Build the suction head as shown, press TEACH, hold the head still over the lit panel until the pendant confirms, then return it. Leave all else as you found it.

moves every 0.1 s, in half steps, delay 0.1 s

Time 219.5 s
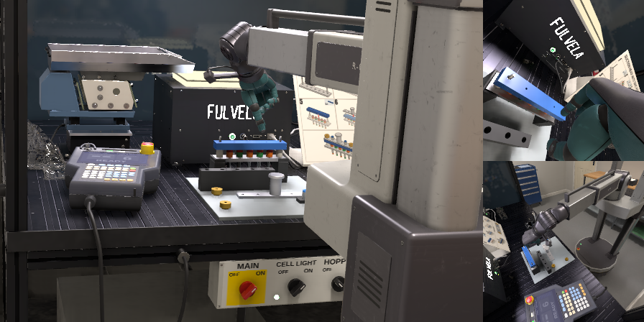C514 R515593710535594498505500600022t515519622i515575623m506537587r491531578l482533570e512544661

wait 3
R502494502
R502478502
R502466500
R502466500
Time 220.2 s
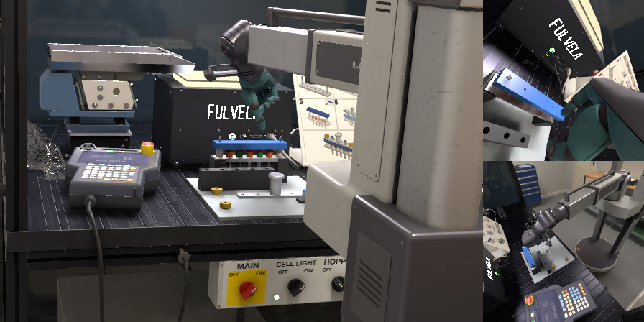C514 R515591710535594498505500600022t515519622i515575623m506537587r491531578l482533570e512542661

R502474500
R502486502
hold
hold
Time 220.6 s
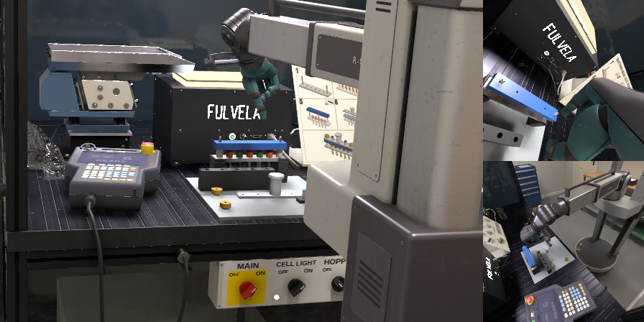C514 R516586710535594498505500600022t515519622i515575623m506537587r491531578l482533570e512537661

hold
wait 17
R503504496502508502500t500502500i500498500
R504508491504518503500t500499500i500502500
R507514487505526505500
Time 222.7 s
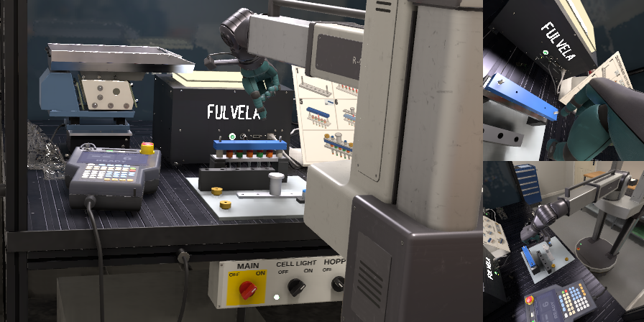C514 R516587709534594498509499600021t515520622i515575623m506537587r491531578l482533570e512538661

R509518485505530507500
R509520483505532507500
R510518482505534505500
R510518482507536505500
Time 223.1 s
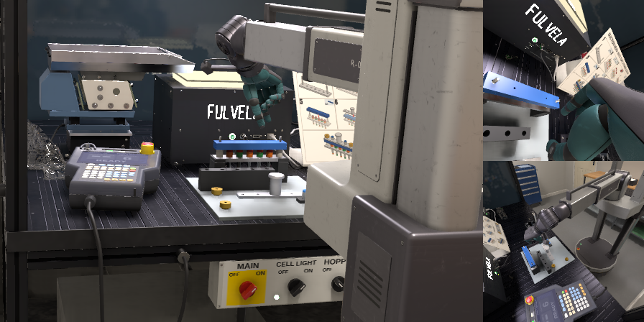C514 R517590705528596495531496595024t515518622i515577623m506537587r491531578l482533570e510541659

R508518481507536507500
R507520483507534507500
R509520483505534505500
R510520482505534505500
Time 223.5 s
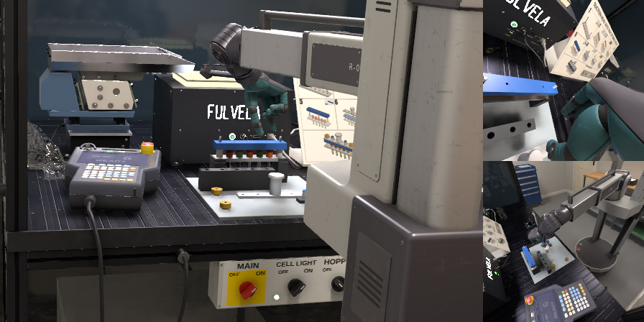C514 R518594701522597493555494583024t515518622i515577623m506537587r491531578l482533570e508544658

R508518481505534507500
R510518482505534507500
R510518482505534507500
R510520482507534507500
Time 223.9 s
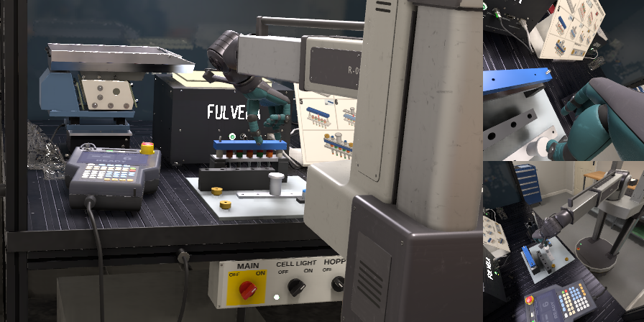C514 R520598697515599493574494567024t515518622i515577623m506537587r491531578l482533570e507548658

R508520481507534507500
R510520482505534505500
R510518482505534505500
R510518482505534507500
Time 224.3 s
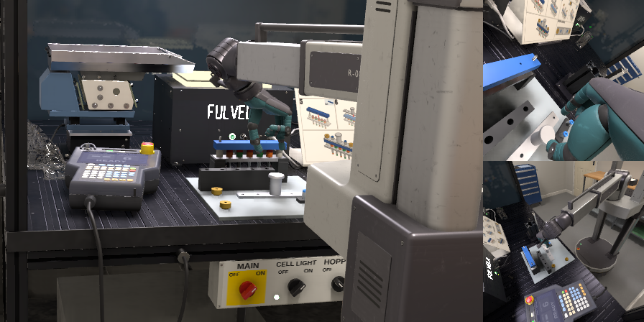C514 R521603693508600495589495546024t515518622i515577623m506537587r491531578l482533570e507551658

R508518481505534507500
R508520481505534507500
R507518483505530507500
R507514487503524505500
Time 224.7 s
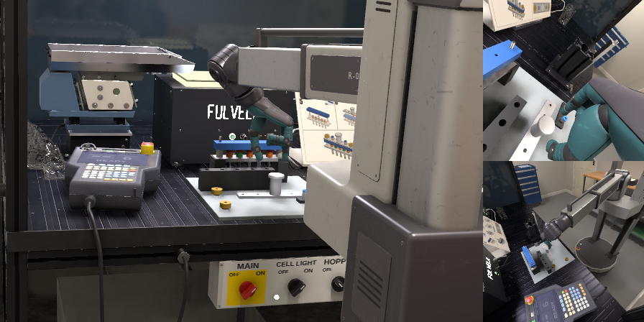C514 R522607688502600498598498522024t515518622i515577623m506537587r491531578l482533570e508554659

R505508493502516502500
R503504496
R502502500500502500500
hold
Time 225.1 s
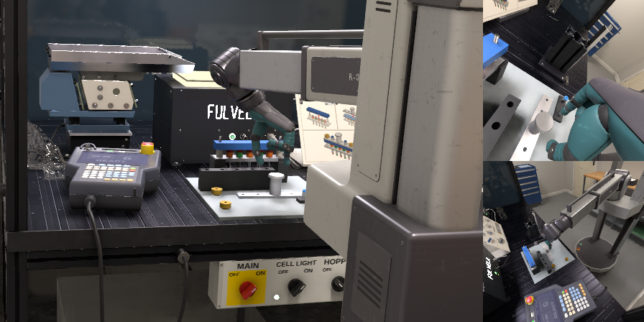C514 R523609687500600500599500512024t515518622i515577623m506537587r491531578l482533570e508555659

hold
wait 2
R502498502500490502500
R502498502500480502500
R504500503500472500500
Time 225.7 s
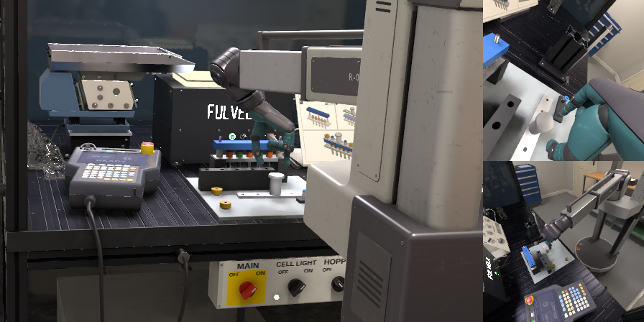C514 R523609687500600500599500515024t515518622i515577623m506537587r491531578l482533570e509555658

R504502503500466500500
R503500505500464500500
R503500505502462500500
R504500503502462500500
